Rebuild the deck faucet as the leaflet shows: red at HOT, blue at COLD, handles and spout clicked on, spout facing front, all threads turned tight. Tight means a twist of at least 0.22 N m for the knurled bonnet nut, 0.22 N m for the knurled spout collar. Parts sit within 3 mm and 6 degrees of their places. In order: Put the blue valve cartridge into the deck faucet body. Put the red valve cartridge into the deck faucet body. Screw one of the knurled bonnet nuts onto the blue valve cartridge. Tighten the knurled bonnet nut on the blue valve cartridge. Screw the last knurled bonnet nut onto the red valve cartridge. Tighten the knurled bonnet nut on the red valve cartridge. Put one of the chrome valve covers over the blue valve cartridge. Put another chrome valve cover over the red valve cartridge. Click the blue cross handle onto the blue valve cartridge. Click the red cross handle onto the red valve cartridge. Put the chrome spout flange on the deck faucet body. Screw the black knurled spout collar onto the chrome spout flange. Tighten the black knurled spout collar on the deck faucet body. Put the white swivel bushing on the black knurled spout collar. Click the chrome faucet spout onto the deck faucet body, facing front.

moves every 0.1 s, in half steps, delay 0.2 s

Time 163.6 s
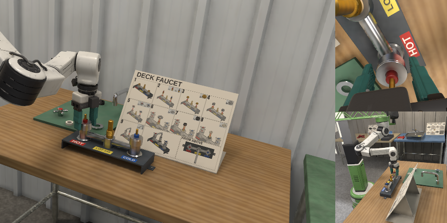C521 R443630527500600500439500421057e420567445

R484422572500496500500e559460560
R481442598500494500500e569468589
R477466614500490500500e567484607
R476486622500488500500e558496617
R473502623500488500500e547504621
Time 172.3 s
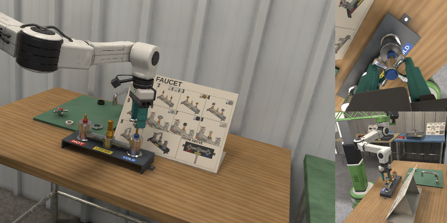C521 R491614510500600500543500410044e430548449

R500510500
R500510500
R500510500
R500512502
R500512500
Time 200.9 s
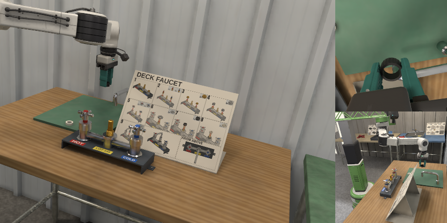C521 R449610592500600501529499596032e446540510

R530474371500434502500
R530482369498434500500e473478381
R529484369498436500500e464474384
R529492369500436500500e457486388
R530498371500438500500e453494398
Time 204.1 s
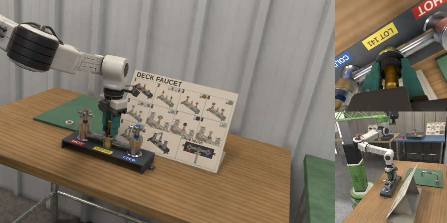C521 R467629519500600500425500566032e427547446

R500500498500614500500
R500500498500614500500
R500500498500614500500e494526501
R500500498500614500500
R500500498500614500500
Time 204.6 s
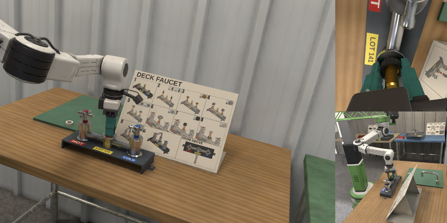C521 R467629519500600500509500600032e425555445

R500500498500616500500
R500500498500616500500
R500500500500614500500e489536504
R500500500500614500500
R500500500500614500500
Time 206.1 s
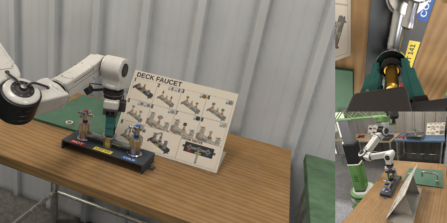C521 R467629519500600500492500400032e416583451

R502502500500614500500e498502500
R502502500500614498500
R502502500500606498510e486536517
R500502500500568500507
R500500498500526500500
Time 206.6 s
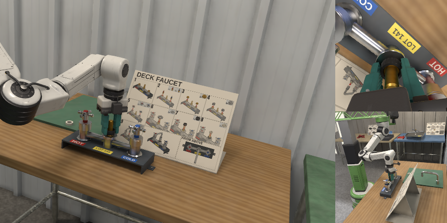C521 R467630519500600500410500457032e415585452

hold
R500500500
hold
R500500502500492500500e506488493
R500500502500458500500e518454475
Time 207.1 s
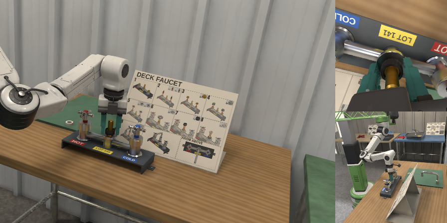C521 R467630518500600500401500486039e414588453

R500498500500418498500e521440470
R500496498500398500500
R500498500500396500500e514456485
R500498500500396500500
R498498500500394500500
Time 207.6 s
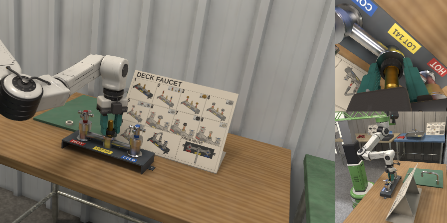C521 R467630519500600500420500440039e418578449

R500498500500394502500e512462490
R500498500500394502500
R500498500500396500500e512460492
R498500500502396500500e507476495
R500498500502394500500
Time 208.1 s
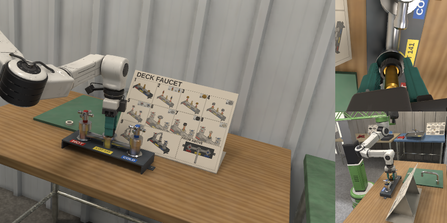C521 R467629519500600499503499400039e421568446

R500500500500394500500
R500498500500394500500
R500500500500394500500
R500500500500396500500e510466500
R500498500500396500500
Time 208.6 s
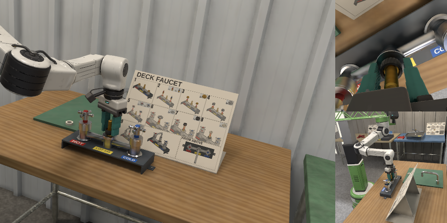C521 R467629519500600500584500445039e423561445

R500498498500394500500
R500500500500394500500
R500500500500394500500e510466502
R500500500500396500500
R500498500500396500500
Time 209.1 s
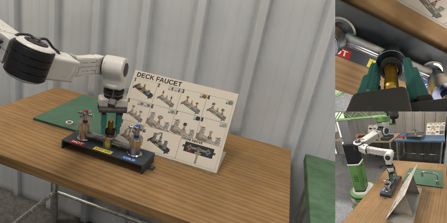C521 R467629519500600500593500537039e425553445

R498498500500394500500
R500500500500394500500
R500500500500394500500e507474506
R500500500500396500500
R500498500502402500500
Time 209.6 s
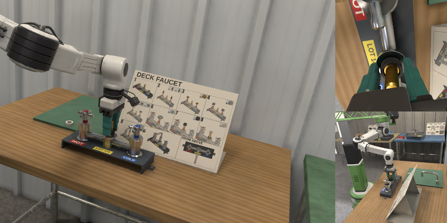C521 R467629519500600500522500597039e427546446

R500500500502438500500
R500500500500476500500
R500498500
R500498500500500500461
hold
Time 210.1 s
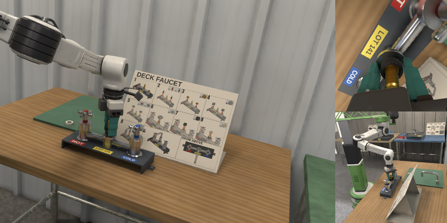C521 R467629519500600500458500591039e428542447

hold
hold
hold
hold
hold
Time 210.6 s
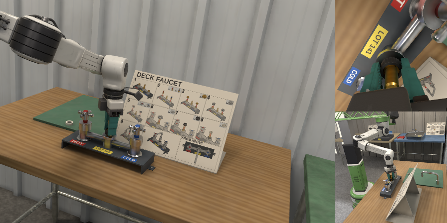C521 R467629519500600500457500590033e428542447

hold
R500500500500542500500e498502498
R500500500500586500500
R500500500500604500500
R500500500500606500500
R500500500500606500500
R500500500500606500500
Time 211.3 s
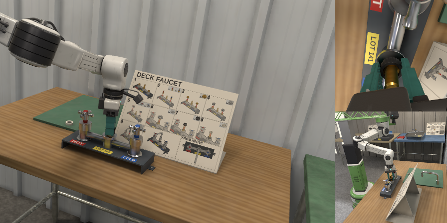C521 R467629519500600500505500600033e428544446

R500500500500606500500e493524496
R500500500500606500500
R500500500500604500500
R500500500500604500500e492528498
R500500500500606500500
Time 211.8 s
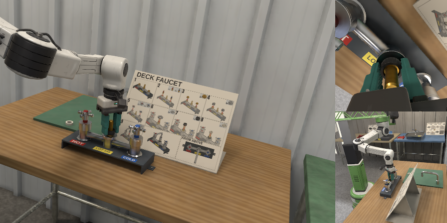C521 R467629519500600500585500553033e426552445

R500500500500606500500
R500500500500606500500e492528500
R500500500500606500500
R500500500500606500500
R500500500500604500500
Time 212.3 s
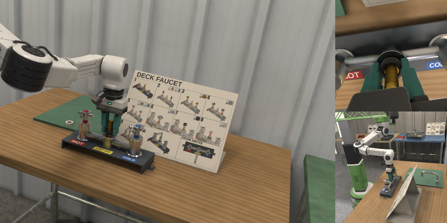C521 R467629519500600500592500460033e423559445

R500500500500604500500e491530504
R500500500500606500500
R500500500500606500500
R500500500500606500500e490534508
R500500498500606500500
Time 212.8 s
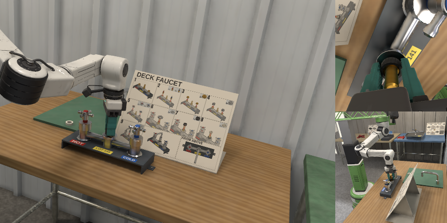C521 R467629519500600500520500402033e421568446

R500500498500606500500
R500500498500606500500
R500500498500606500500e494520509
R500500498500604500500e502500502
R500500498500598502510
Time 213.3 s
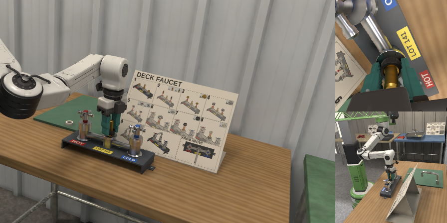C521 R467629519500600500431500428033e417579449

R500500498500564502507
hold
hold
R500500502500492500500
R500500502500456500500e508478492
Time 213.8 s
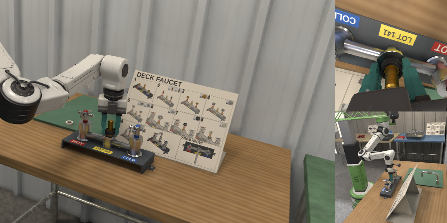C521 R467629518500600500401500486040e416582450

R500500502500418500500
R500498500500398500500e516456485
R498500500500394500500
R500498498500394500500
R500498500500396500500e512460490
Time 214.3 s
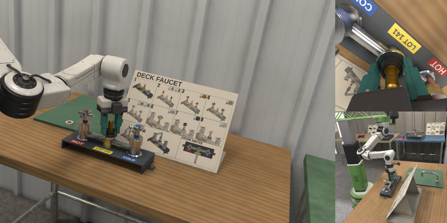C521 R467630519500600500420500441040e418576448

R500500502500396500500
R500500500500394500500
R500500500500394500500e511462494
R500498500500394500500
R500498500500396500500
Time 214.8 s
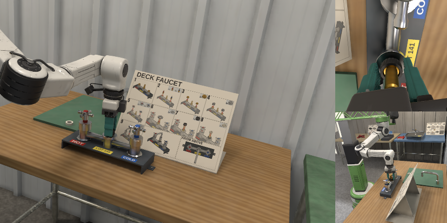C521 R467630519500600500503500400040e421567446

R498500500500396500500
R500500500500394500500e511464498
R500498500500394500500
R500498500500396500500
R500498500500396500500
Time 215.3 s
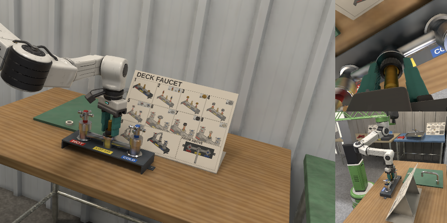C521 R467630519500600500584500445040e424557445

R500500500500394500500e509470504
R500500500500394500500
R500498500500394500500
R498500500500394500500
R500500500500396500500e509470506
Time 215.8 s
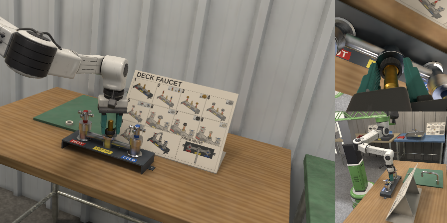C521 R467630519500600500593500537040e426550445

R500500500500396500500
R500498500500394500500
R500498500500394500500
R500500500500394500500
R500500500500402500500e505476505
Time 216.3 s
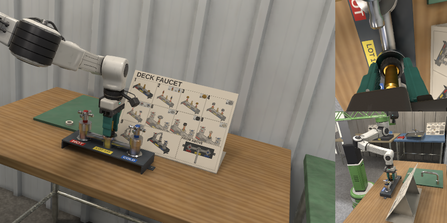C521 R467630519500600500522500597040e428543447

R500498500500438500500
R500498500500476500500
hold
R498500500500500500460
hold
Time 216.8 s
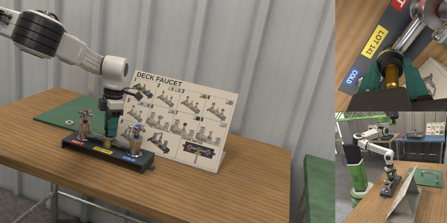C521 R467629519500600500457500590040e429539448

hold
hold
hold
hold
hold
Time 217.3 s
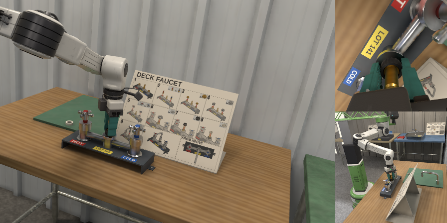C521 R467629519500600500457500590034e429539448

hold
R500500500500544500500
R500500500500586500500
R500500500500604500500
R500500500500606500500e495518495
R500500500500606498500
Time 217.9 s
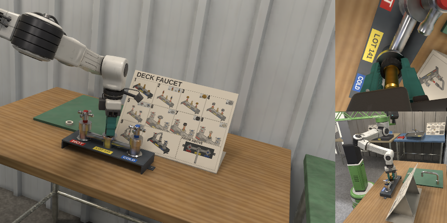C521 R467630519500600500486500599033e429541448

R500500500500606500500
R500500500500606500500
R500500500500604500500
R500500500500604500500e493524496
R500500498500606500500
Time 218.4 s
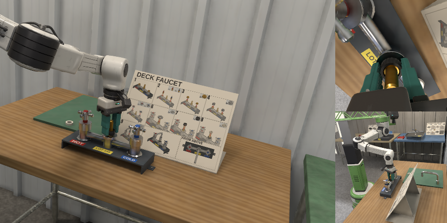C521 R467630519500600500573500568033e427547446

R500500498500606500500
R500500498500606500500e491528496
R500500500500606500500
R500500500500606500500
R500500500500606500500e492528500
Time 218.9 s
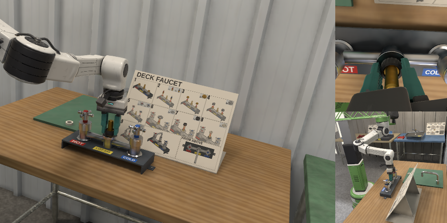C521 R467630519500600500598500479033e425554445

R500500498500606500500
R500500498500604500500
R500500498500604500500
R500500500500606500500e491532504
R500500500500606500500
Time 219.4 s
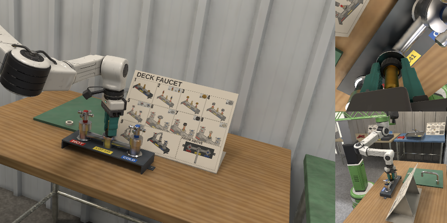C521 R467630519500600500539500408033e422563445

R500500500500606500500
R500500500500606500500e488536508
R500500500500606500500
R500500500500604500500
R500500500500604500500e487538514
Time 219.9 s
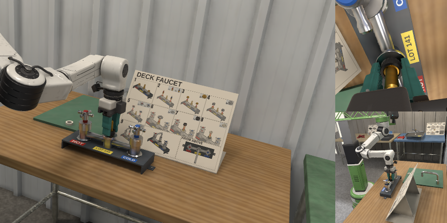C521 R467630519500600500446500416033e419572447

R500500500500598500510
R500500500500564500507
hold
R500500500500504500500
hold
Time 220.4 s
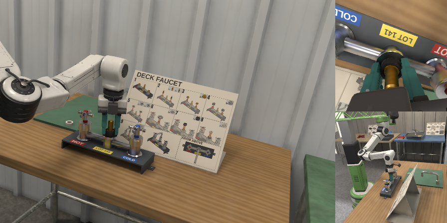C521 R467630519500600500401500484033e416582450

hold
R500500500500492500500
R500500500500456500500e508478490
R500498500500418500500
R500498500500400500500e516456485
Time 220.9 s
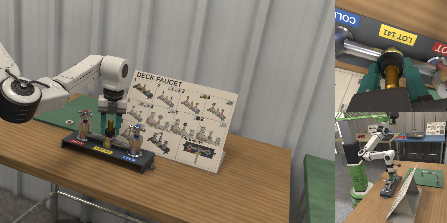C521 R467630519500600500401500484040e416582450

R500498500500396500500
R500500500500394500500
R498500500500394500500e512462490
R500500500500394500500
R500498500500394500500
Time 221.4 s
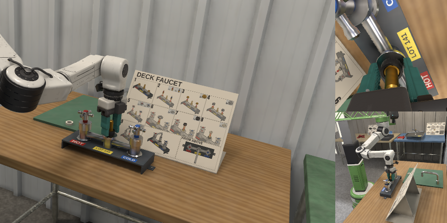C521 R467630519500600500448500415040e419572447

R500498500500396502500e513462497
R500500500500396500500
R500500500500394500500
R498500500500394500500e511464498
R500498500500394500500
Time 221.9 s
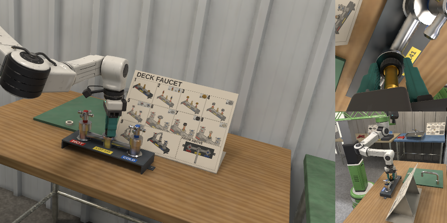C521 R467630519500600500540500408040e423562445

R500498500500396500500
R500498500500396500500
R500498500500394500500e510464502
R500500500500394500500
R500500500500394500500
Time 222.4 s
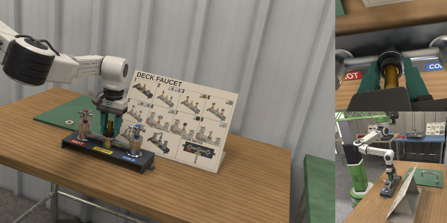C521 R467630519500600500598500480040e425554445

R498500500500396500500
R500498500500396500500
R500500500500394500500e509468506
R500500498500394500500
R500498500500394500500
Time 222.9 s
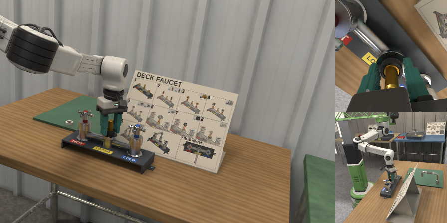C521 R467630519500600500572500569040e427547446

R500498502500394500500
R500498500500396500500
R500500500500402500500
R500500500500438500500e505484505
R500500500500476500500
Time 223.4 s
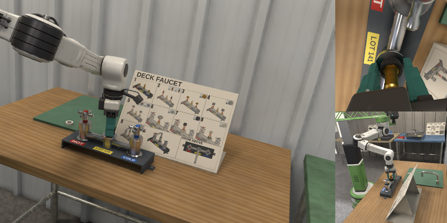C521 R467630519500600500484500599040e429540448

hold
R500498500500500500460
hold
hold
hold
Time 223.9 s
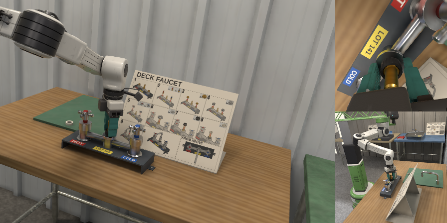C521 R467630519500600500457500590040e430538448

hold
hold
hold
hold
R500500500500544500500
R500500500500586500500
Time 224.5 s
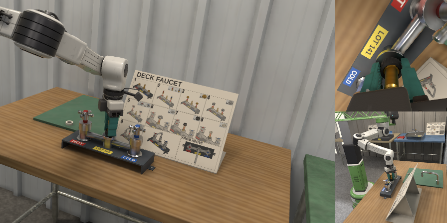C521 R467630519500600500457500590033e430538448

R500500500500604500500
R500500500500604500500e493520492
R500500500500606500500
R500500500500606500500
R500500500500606500500e495518495
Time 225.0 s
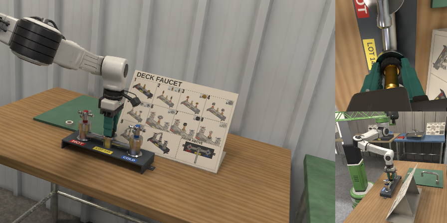C521 R467630519500600500533500594033e428543447

R500500500500606500500
R500500500500606500500
R500500500500604500500
R500500500500604500500
R500500500500606500500e494522499
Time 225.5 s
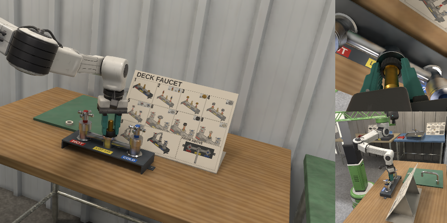C521 R467630519500600500596500526033e427549446

R500500500500606500500
R500500500500606500500
R500500500500606500500
R500500500500606500500
R502500500500606500500e493528503
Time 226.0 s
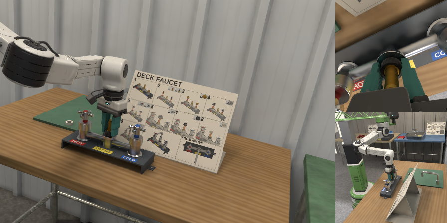C521 R467630519500600500577500436033e425556445

R502500500500606500500
R502500500500604500500
R500500500500604500500e493530505
R500500500500606500500
R500500498500606500500
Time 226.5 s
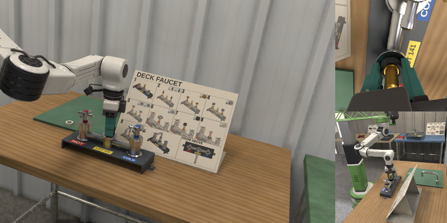C521 R467630519500600500492500400033e422565445

R500500498500606500500e490534508
R500500498500606500500
R500500498500606500500
R500500498500598502510e489534512
R500500498500562502507
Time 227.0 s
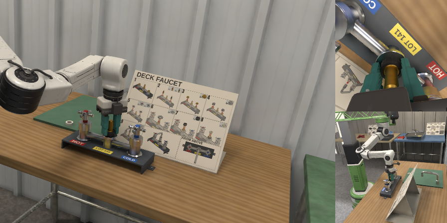C521 R467630519500600500413500450033e419574447

R500500498500524500500
hold
hold
hold
R500500502500492500500
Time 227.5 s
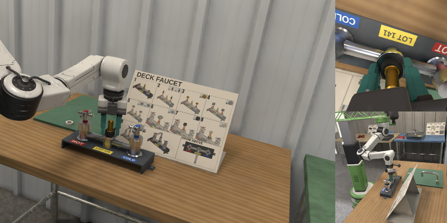C521 R467630518500600500401500486040e417579448

R500498502500456500500
R500498500500416500500e512466490
R500500500500394500500
R500500500500390500500e514458491
R500500500500390500500
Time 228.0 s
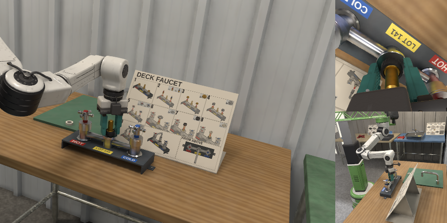C521 R467630518500600500415500448040e419576447

R500498500500392500500
R498500500500392500500e511462494
R500498500500390500500
R500498500500390500500
R500498502500390500500e511464498
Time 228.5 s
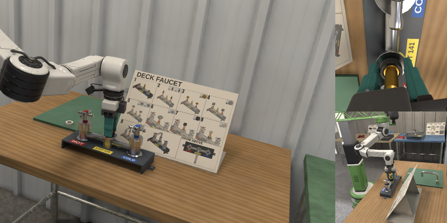C521 R467630518500600500498500400040e422566445

R498500500500392500500
R500500500500392500500
R500500500500390500500e510468502
R500498500500390500500
R500498500500392500500
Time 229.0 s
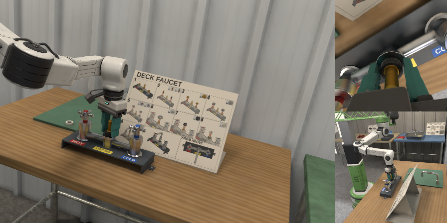C521 R467630519500600500583500444040e424557445

R500500500500392500500
R500500500500390500500e507472504
R500498500500390500500
R500498500500392500500
R500500498500392500500e507474506
